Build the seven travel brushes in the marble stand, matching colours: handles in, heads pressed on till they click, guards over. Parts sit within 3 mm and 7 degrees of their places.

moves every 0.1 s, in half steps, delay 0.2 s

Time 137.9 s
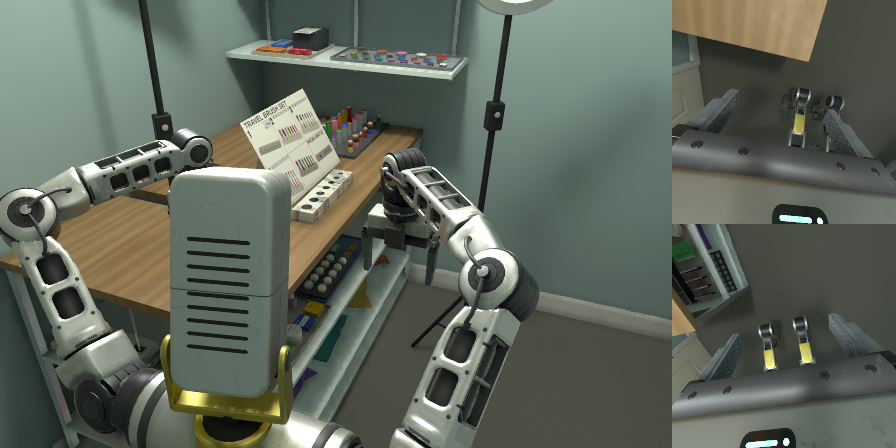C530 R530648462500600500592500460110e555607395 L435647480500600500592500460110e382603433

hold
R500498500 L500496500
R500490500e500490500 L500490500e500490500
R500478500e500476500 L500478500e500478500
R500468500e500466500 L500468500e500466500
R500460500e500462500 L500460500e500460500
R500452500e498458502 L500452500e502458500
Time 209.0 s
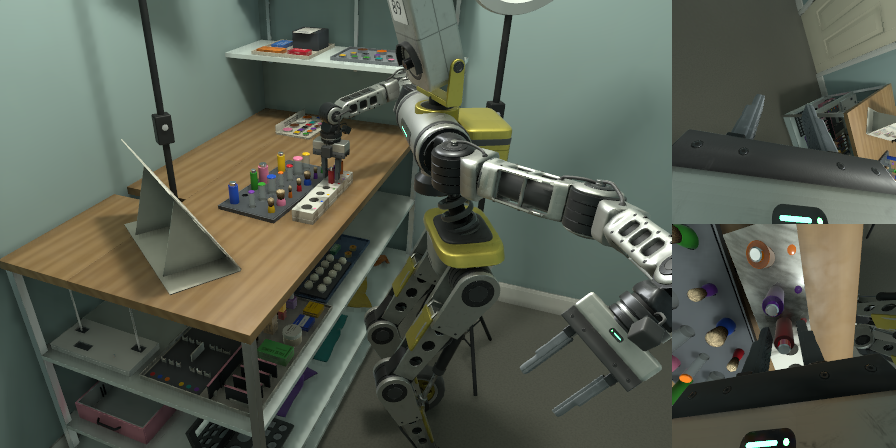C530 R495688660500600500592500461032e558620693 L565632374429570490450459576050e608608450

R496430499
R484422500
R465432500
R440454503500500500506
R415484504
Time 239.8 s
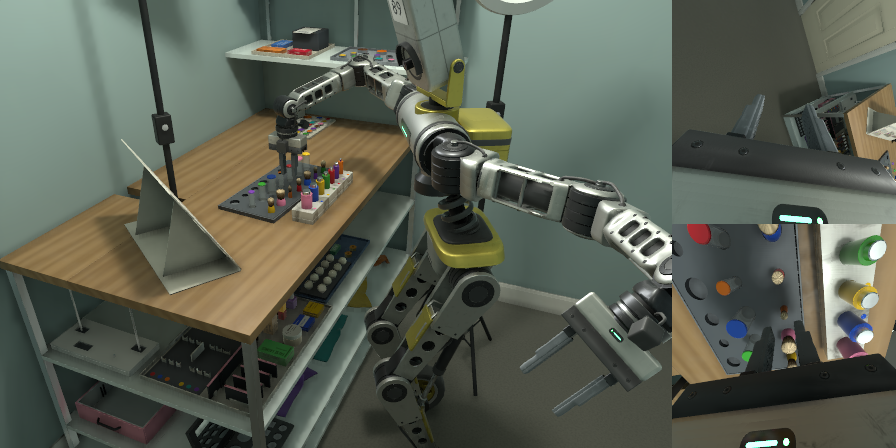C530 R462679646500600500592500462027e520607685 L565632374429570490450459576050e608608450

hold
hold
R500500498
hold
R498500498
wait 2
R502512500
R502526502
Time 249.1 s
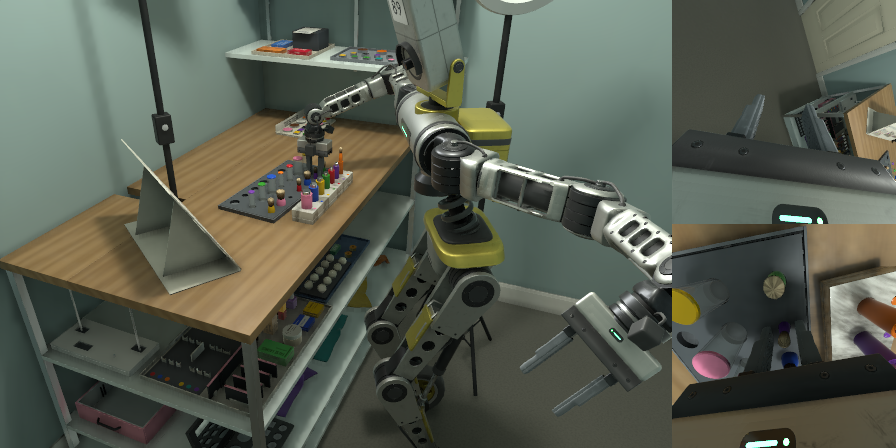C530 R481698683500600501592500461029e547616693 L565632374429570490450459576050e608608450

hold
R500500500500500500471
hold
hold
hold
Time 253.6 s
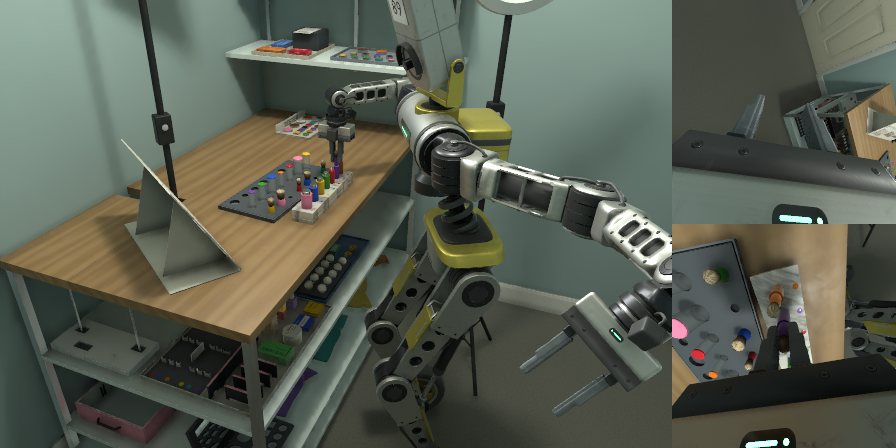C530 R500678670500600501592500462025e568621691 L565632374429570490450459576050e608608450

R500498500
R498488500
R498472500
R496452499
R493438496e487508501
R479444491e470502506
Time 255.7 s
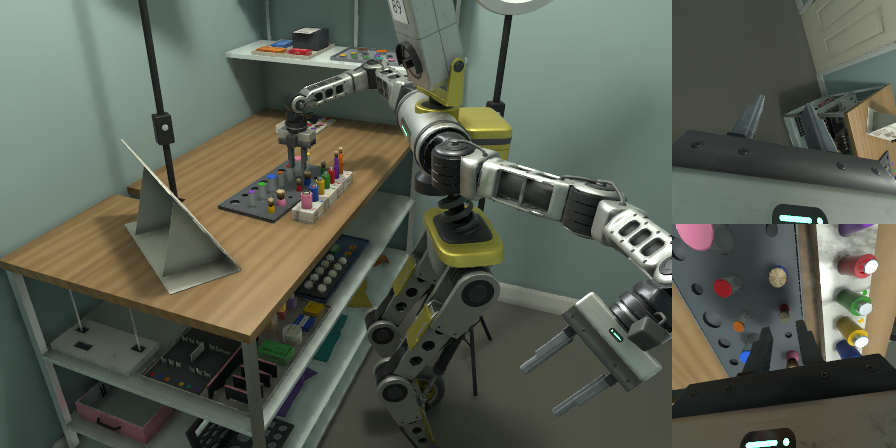C530 R468679658500600501592500461031e532611690 L565632374429570490450459576050e608608450

R502542502
R500554502
R500560500
R500558500
R500546500
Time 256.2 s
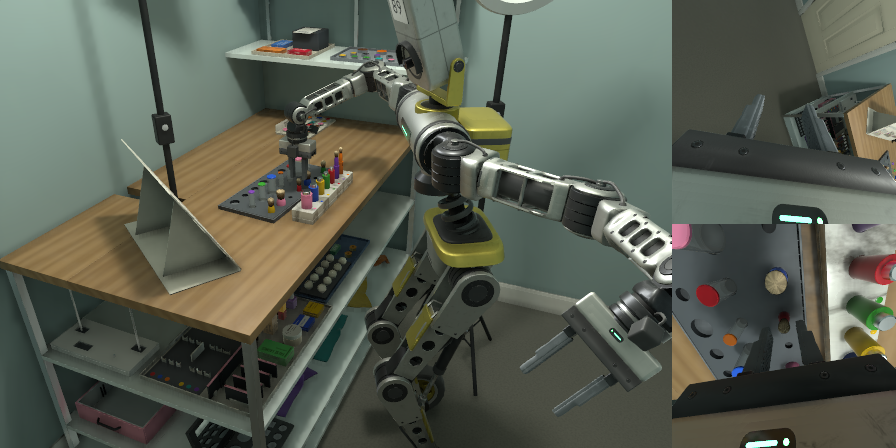C530 R469691658500600500592500461031e529613689 L565632374429570490450459576050e608608450

R500530500
R500514500
R500504500
hold
R500500500498500500469
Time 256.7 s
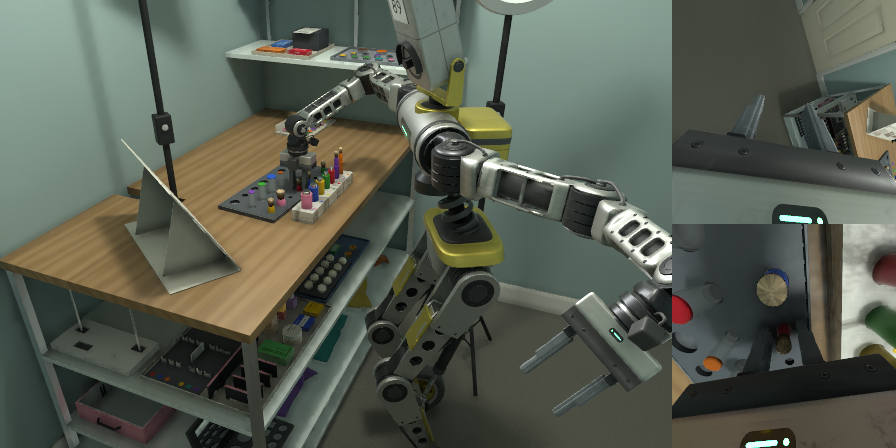C530 R469698658500600500592500461031e527614688 L565632374429570490450459576050e608608450

hold
R500500500500500500500
hold
R500498500
R500484500
R502468500
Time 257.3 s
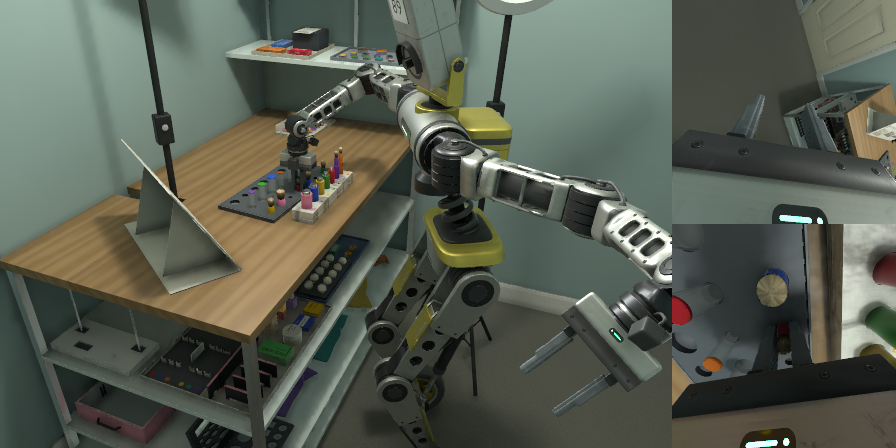C530 R469698658500600500592500461016e527614689 L565632374429570490450459576050e608608450

R516450500
R534436502
R556432504
R571434504
R577436503e584514509
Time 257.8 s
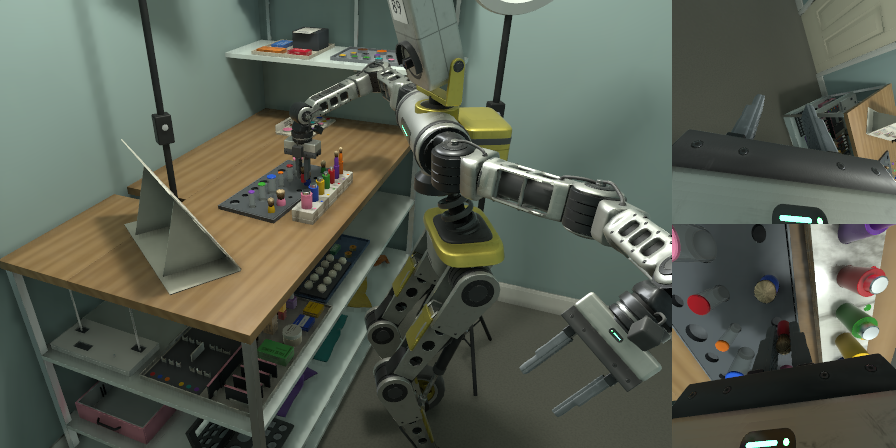C530 R476684659499600500592501462016e539613692 L565632374429570490450459576050e608608450

R575440504e580524501
R563454504
R547472502
R528496502
R512514501
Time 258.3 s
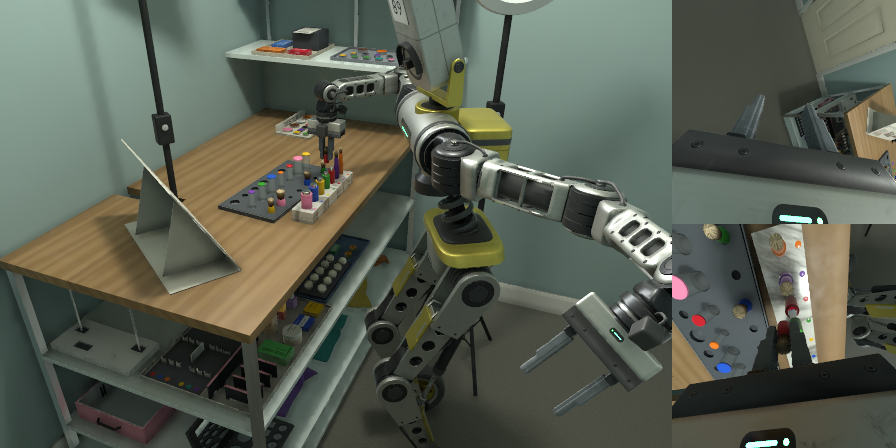C530 R494670660499600500592501462016e558618693 L566632374429570490450459576050e608608450

R504514499
hold
hold
hold
R500510502
R500522502
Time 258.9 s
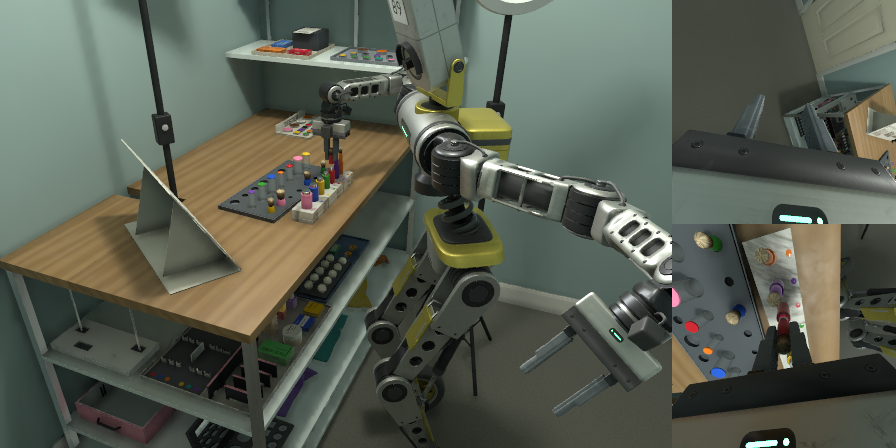C530 R496672660500600500592500462016e560619693 L565632374429570490450459576050e608608450

R500526502
R500524500
R500522500
R502524500
R502522502
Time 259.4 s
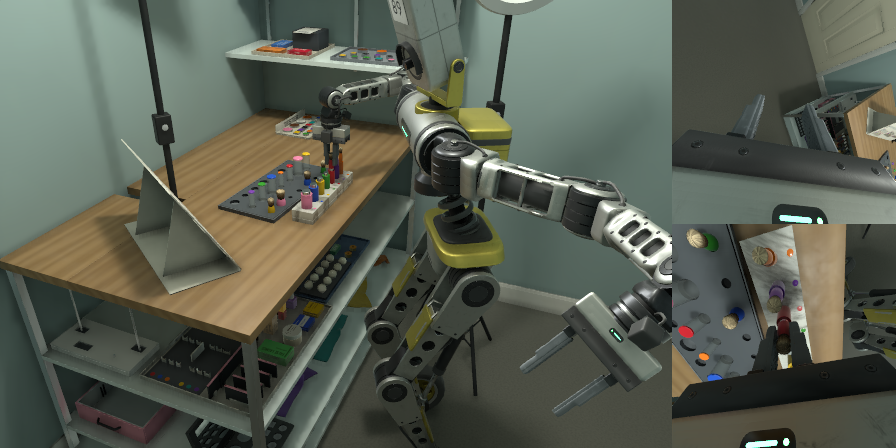C530 R495677660500600500592500462016e560618693 L566632374429570490450459576050e608608450

hold
hold
R502508500
R502500500
R502494502
R500490500
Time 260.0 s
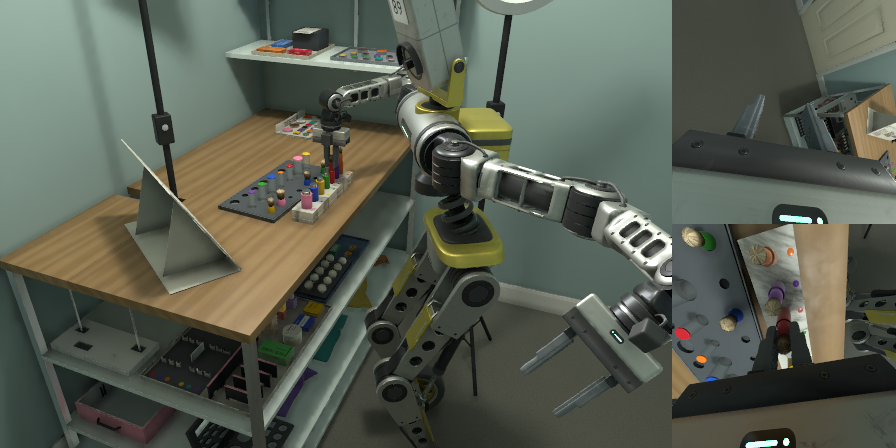C530 R495678660500600500592500462016e560618693 L565632374429570490450459576050e608608450

R500490500
R500496500
hold
hold
R500506500
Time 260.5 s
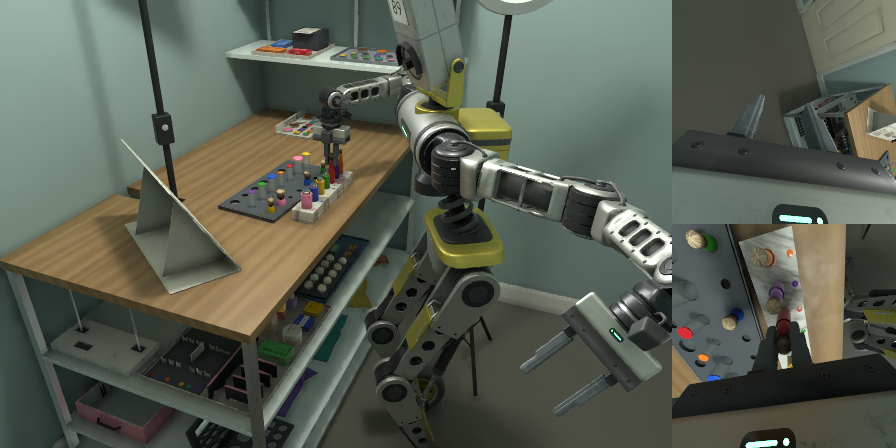C530 R496677660500600500592500462016e560618693 L565632374429570490450459576050e608608450

R500512500
hold
R500502500500500500512
hold
hold
hold
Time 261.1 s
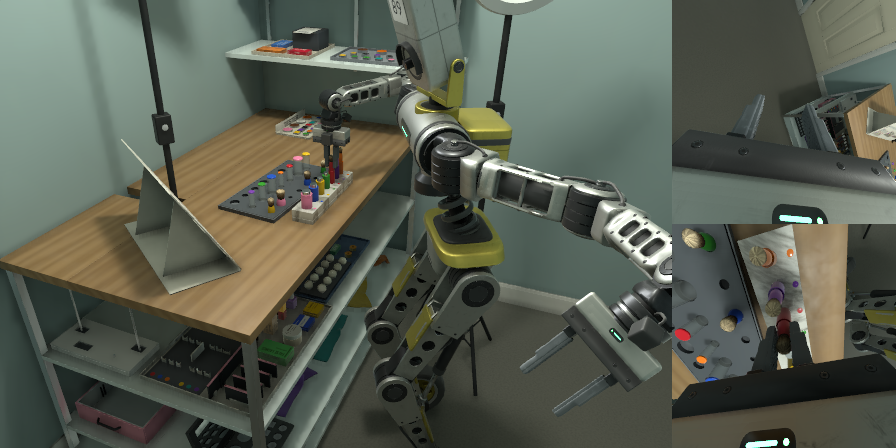C530 R495678660500600500592500462028e560618693 L565632374429570490450459576050e608608450

R500498500
R500484500
R500468500
R499446506
R497430514e500506500
R493442533e498510498
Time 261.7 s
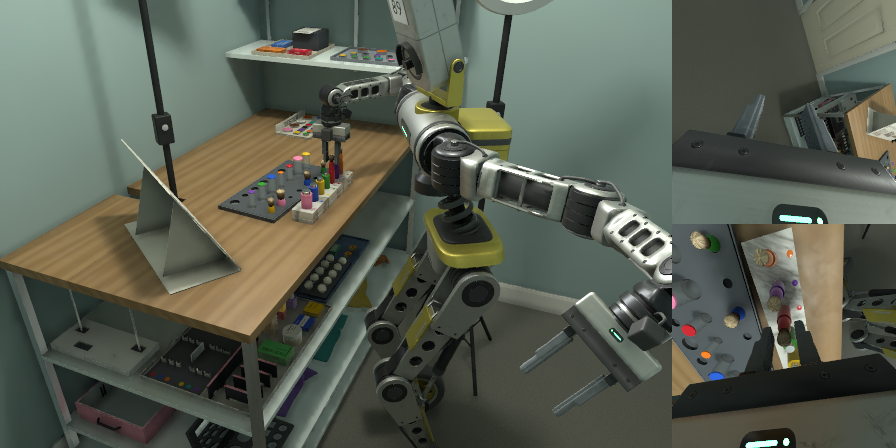C530 R495671661500600500592500462028e560618693 L565632374429570490450459576050e608608450

R487466557500500500506
R483498576
R482524590500500498500
R479534596
R480538592
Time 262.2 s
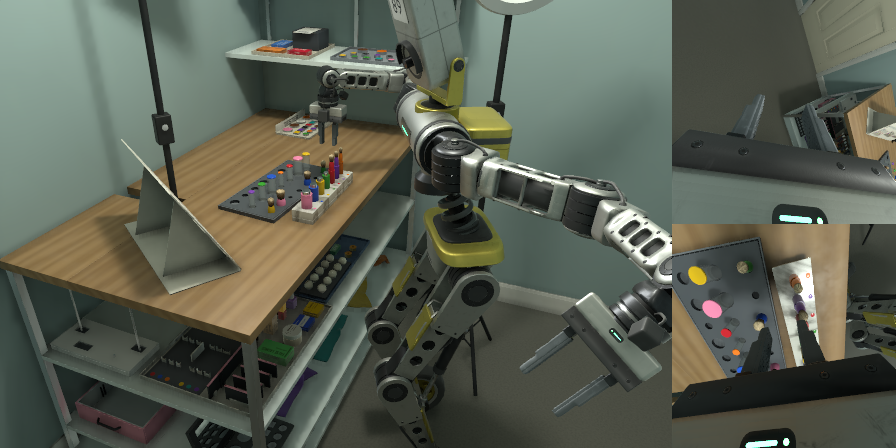C530 R492665677500600499592500461034e562619692 L565632374429570490450459576050e608608450

R483542576e494504501
R487544559
R491542533
R497536512
R500520502
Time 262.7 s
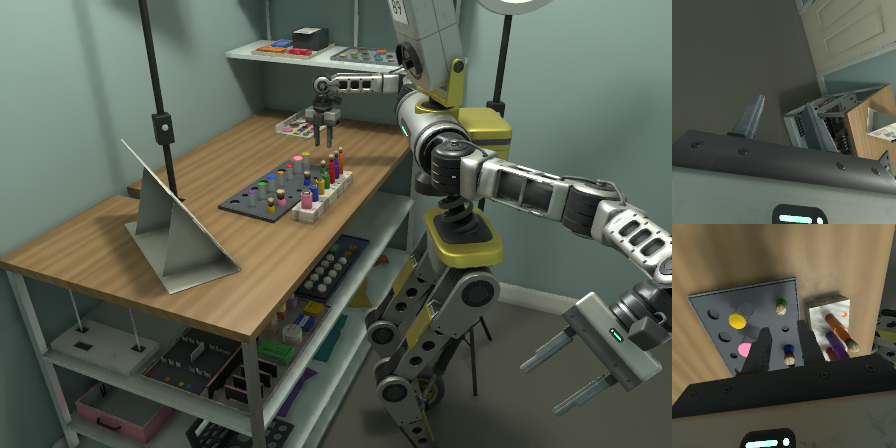C530 R488676695500600499592499462034e560619693 L565632374429570490450459576050e608608450

hold
hold
R500512500
R500526500
R500542500
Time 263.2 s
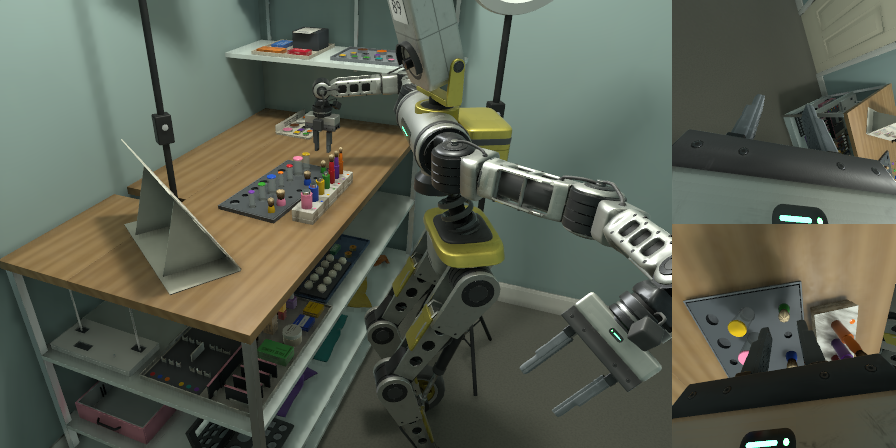C530 R488680695500600500592500462034e559618693 L565632374429570490450459576050e608608450

R500554500
R500560500
R500558500
R500546500
R500532500
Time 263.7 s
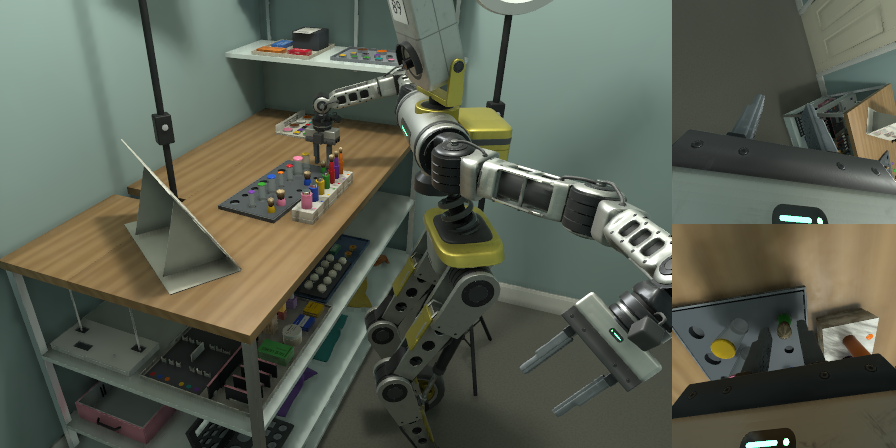C530 R487694696500600500592500461034e556617693 L565632374429570490450459576050e608608450

R502516500
hold
hold
R498500500500500500466
hold
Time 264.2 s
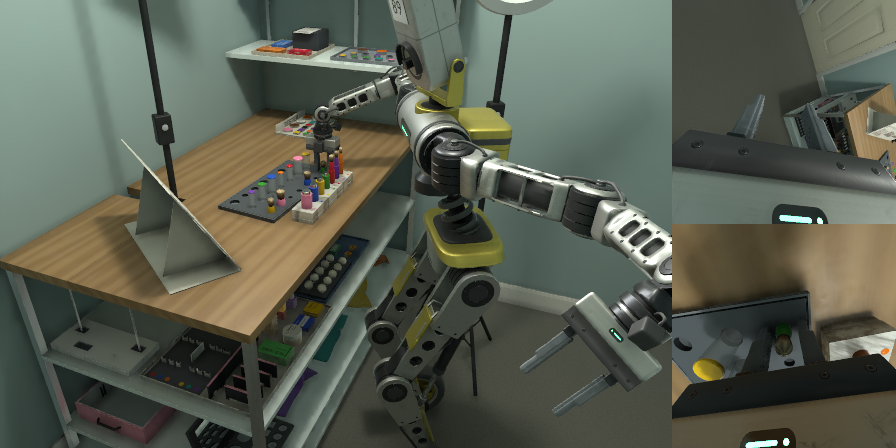C530 R488699696500600500592500461034e555617693 L565632374429570490450459576050e608608450

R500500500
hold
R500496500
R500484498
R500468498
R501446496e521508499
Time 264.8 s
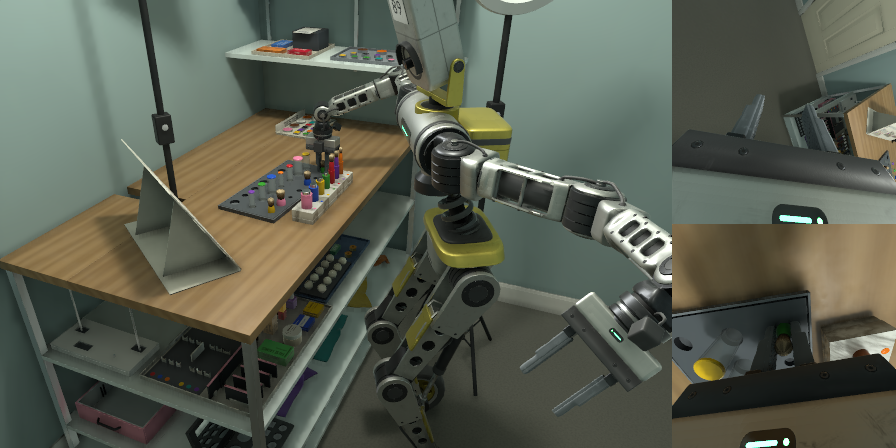C530 R488698696500600500592500461019e555617693 L565632374429570490450459576050e608608450

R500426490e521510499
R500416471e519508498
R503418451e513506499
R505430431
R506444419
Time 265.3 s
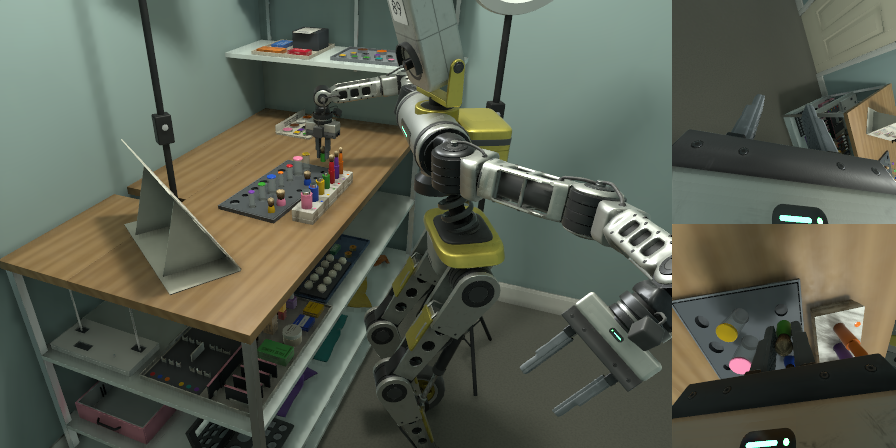C530 R488680691500600500592501461019e560619693 L565632374429570490450459576050e608608450

R507452413
R506454409
R506456409
R506460411
R506478419
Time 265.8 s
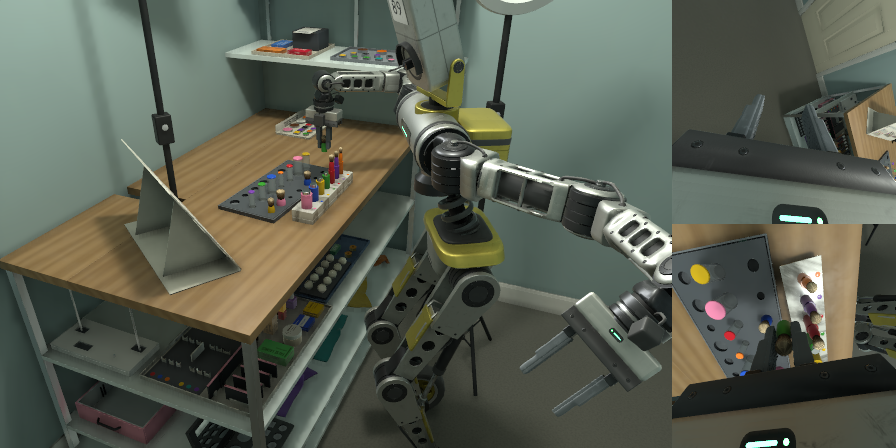C530 R490665668500600500592500461019e556617693 L565632374429570490450459576050e608608450

R505502433
R504532456
R503554476
R500554490
R499538496
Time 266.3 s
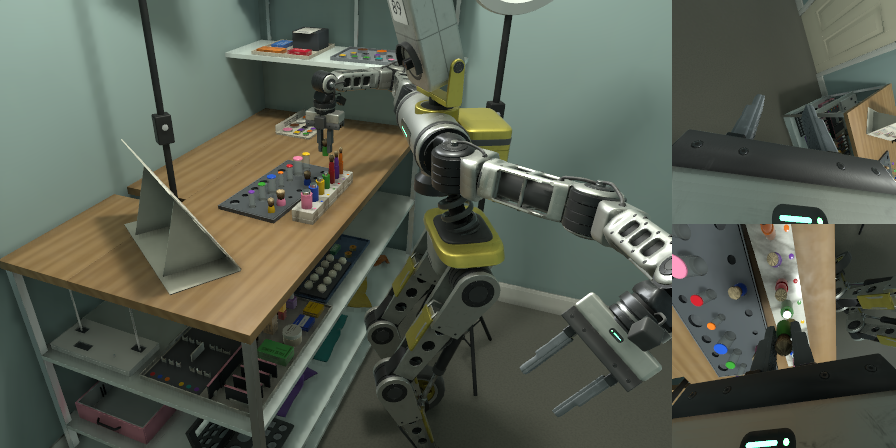C530 R491665651500600500592500461019e549615693 L565632374429570490450459576050e608608450

R500518500
hold
hold
R500500500
R500502500
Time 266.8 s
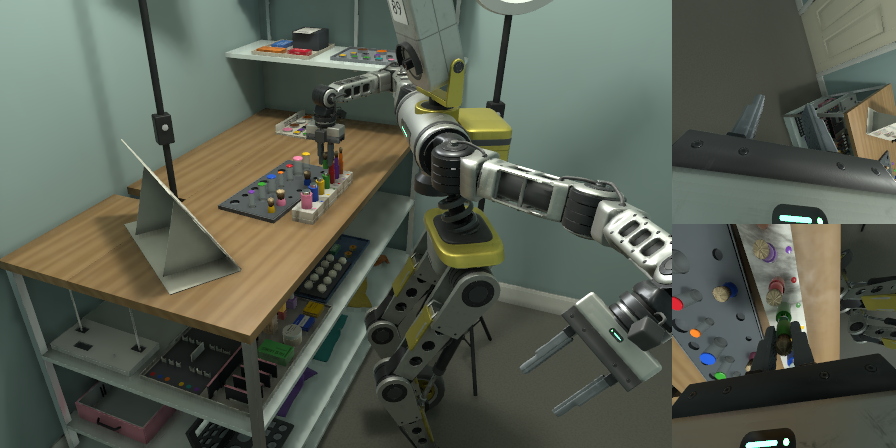C530 R491672650500600500592500461019e549615693 L565632374429570490450459576050e608608450

R500512500
R500520502
R500524502
R500524502
R500524500
R502524500
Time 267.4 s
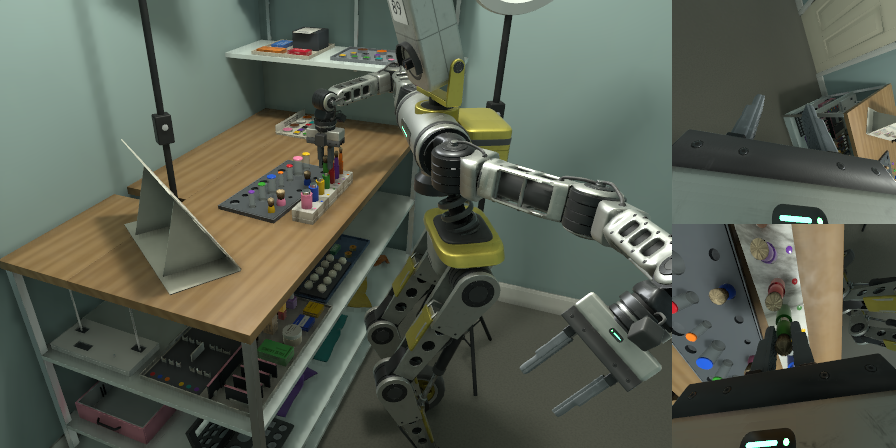C530 R491676650500600500592500462019e549615693 L565632374429570490450459576050e608608450

R502520502
hold
R502512500
hold
hold
R502506500
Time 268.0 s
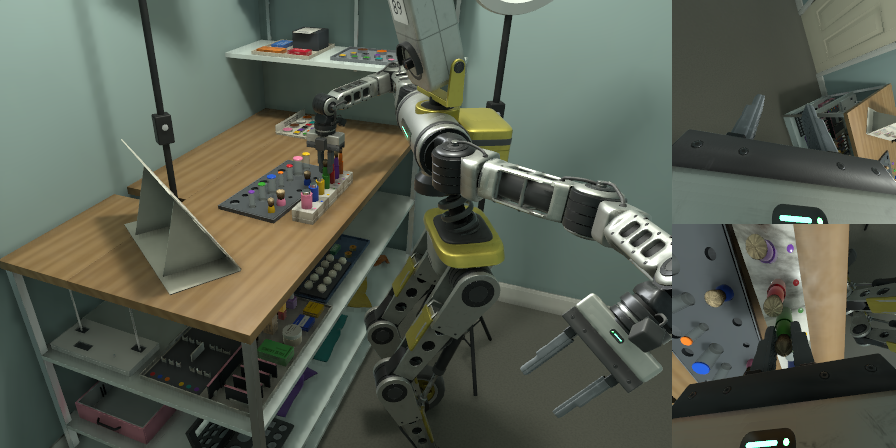C530 R491679650500600500592500462019e549615693 L566632374429570490450459576050e608608450

R502500500
R500492500
R500488500500500500500
R500490500
hold
hold
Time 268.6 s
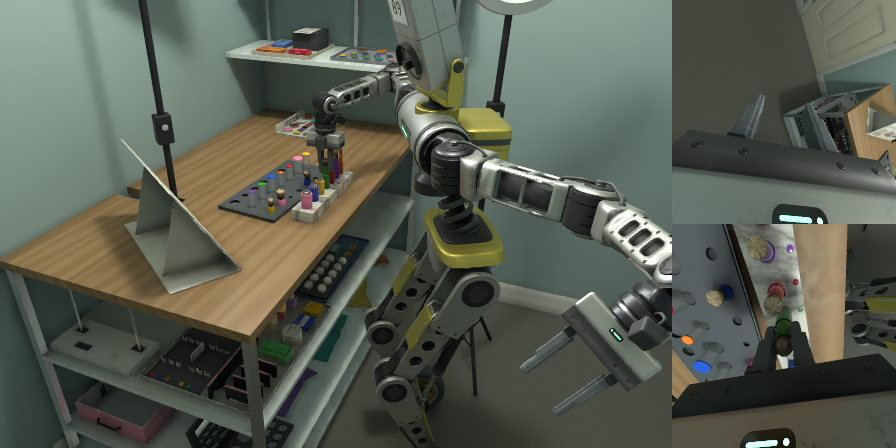C530 R491677650500600500592500462019e549615693 L565632374429570490450459576050e608608450

hold
R500506500
R500512500
hold
R500502500500500500512
hold
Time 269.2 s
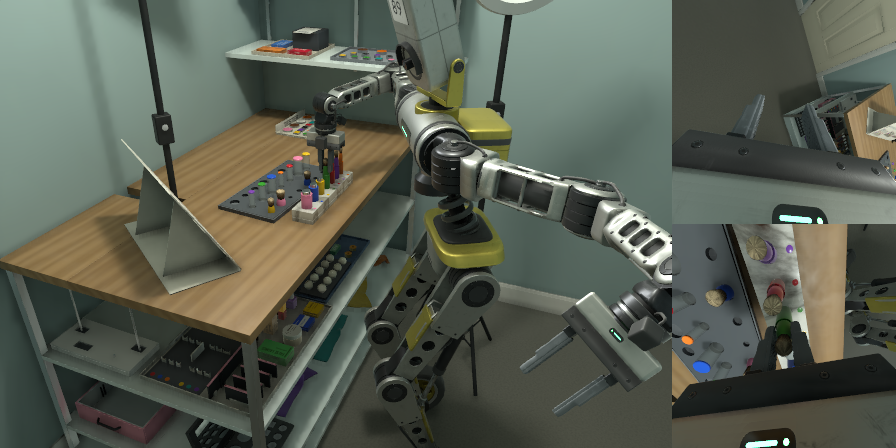C530 R491678650500600500592500462019e549615693 L565632374429570490450459576050e608608450

hold
hold
R500498500
R500486500
R500470500
R496446499
